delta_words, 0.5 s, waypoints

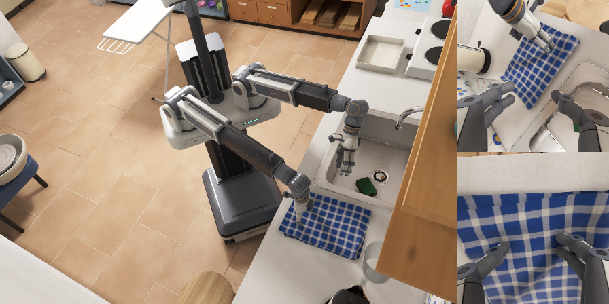R 80 1406 714, 7 100 -1, 48 -2 88, 70, tips 0 -44 145, 12 43 146, -12 43 147. L 240 1226 812, -27 81 -52, -10 51 86, 54, tips 0 36 146, 12 -35 147, -12 -35 147. Camera 2336, -14 78 61, 98 17 0

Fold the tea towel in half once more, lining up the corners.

R left 1 down 4 tipnear 1 open 1t500500500i500500500m500501500 L close 1t500500500i500500500m500500500
